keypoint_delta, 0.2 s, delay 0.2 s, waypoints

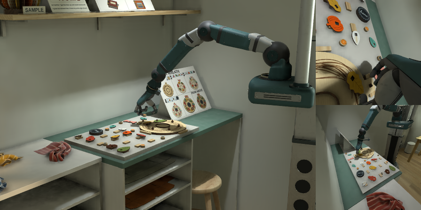R -53 598 2217, 26 95 17, -96 24 15, 28, tips 16 16 108, 16 75 107, 6 44 74. Base. Camera 676, 0 24 97, 100 0 0

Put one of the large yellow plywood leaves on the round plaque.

R501536500503500499494502500t501501498i500501500m500500500
